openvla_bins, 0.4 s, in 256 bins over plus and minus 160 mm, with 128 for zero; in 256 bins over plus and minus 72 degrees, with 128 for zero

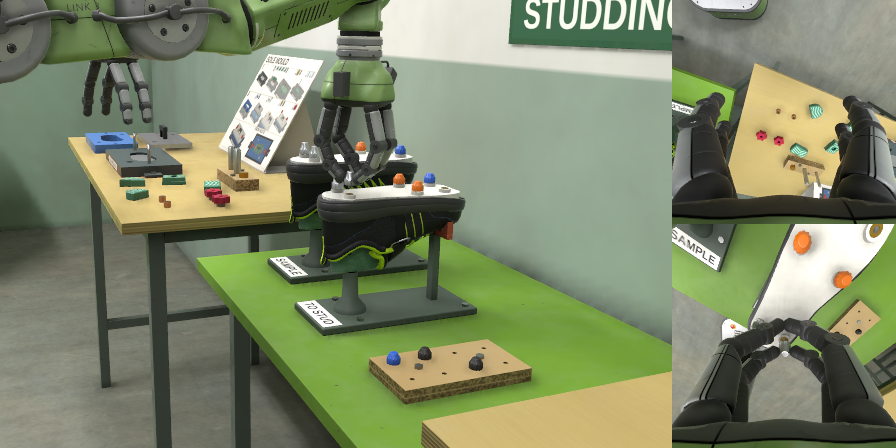R 27 -71 1047, -2 97 25, 85 15 -50, 0, tips 18 -6 146, 18 7 146, -18 14 146, -18 -13 146. L -395 -200 1394, -2 97 24, -69 -19 70, 126, tips 18 74 147, 18 -74 147, -18 -74 147, -18 74 147. Base. Camera 1159, 2 -97 -24

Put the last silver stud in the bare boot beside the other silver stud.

127 136 129 128 128 128 0 128 128 128 128 128 128 128 128 128 128 128 128 128 128 128 128 128 128 255 128 128 128 128 128 128 128 128 128 128 128 128 128 128 128
